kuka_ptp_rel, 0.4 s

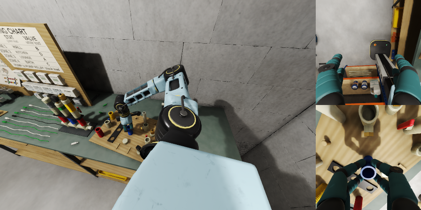R joints 99 88 -126 109 -99 64 80, 367 -425 76, 0 0 -100, -55 83 0, 10, tips 19 -13 132, 19 13 132, -19 16 131, -19 -15 131. L joints 133 77 -96 134 -57 109 -28, 291 259 396, 0 0 -100, 0 -100 0, 112, tips 19 66 131, 19 -66 131, -19 -66 131, -19 66 131. Torso joints 777. Base. Head -74 43. Camera 74 -81 662, 20 -71 -68, -96 -27 0

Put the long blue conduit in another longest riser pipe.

R: PTP_REL {A1 1.53, A2 1.89, A3 1.79, A4 1.77, A5 0.30, A6 3.47, A7 -0.37}
R: GRIP(0.0)
R: SET_thumb({thumb_x 0.0, thumb_y 6.3, thumb_z -2.3})
R: SET_index({index_x 0.0, index_y -7.3, index_z -3.5})
R: SET_middle({middle_x 0.0, middle_y -10.6, middle_z -3.5})
R: SET_ring({ring_x 0.0, ring_y 9.6, ring_z -3.4})
